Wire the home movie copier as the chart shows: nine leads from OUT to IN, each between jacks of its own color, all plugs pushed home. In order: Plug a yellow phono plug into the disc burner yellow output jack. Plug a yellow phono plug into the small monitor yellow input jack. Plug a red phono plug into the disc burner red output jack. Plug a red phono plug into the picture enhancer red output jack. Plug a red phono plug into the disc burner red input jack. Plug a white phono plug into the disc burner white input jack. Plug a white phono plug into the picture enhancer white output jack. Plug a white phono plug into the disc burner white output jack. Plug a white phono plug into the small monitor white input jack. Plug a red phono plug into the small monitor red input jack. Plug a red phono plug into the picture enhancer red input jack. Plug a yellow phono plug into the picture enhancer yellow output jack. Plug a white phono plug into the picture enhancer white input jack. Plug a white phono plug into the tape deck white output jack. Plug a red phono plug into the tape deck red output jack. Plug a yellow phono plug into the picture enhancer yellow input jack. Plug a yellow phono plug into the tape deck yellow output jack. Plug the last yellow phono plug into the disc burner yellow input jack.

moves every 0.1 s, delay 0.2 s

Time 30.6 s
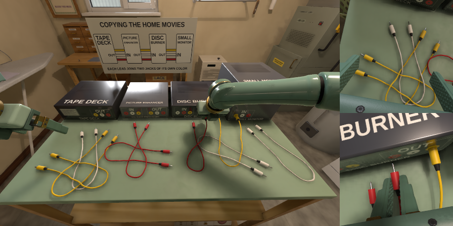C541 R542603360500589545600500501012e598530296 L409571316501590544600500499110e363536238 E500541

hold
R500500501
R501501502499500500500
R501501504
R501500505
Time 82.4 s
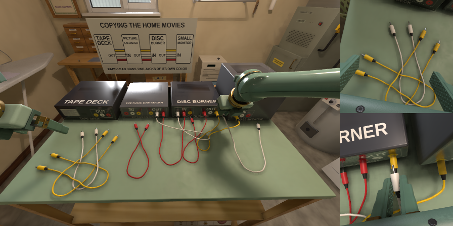C541 R554596359499590544600500502012e605521290 L409572316500590544600500499110e363536238 E500541

R493516501
R496512501
R497506501
hold
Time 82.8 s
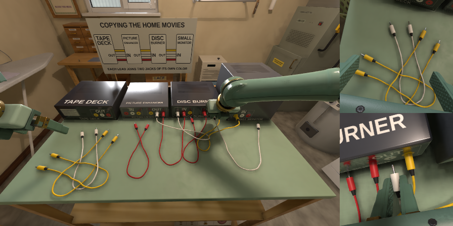C541 R550602360500590545600500501012e601525293 L409571316500590544600500499110e363536238 E500541

R500500499
hold
hold
hold
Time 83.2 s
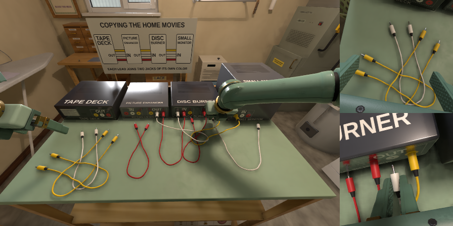C541 R549603360500589545600500501012e601525294 L409571316500590544600500499110e363536238 E500541

hold
R501499502499501500500
R501500504
R500500504
R500500505
R500500505
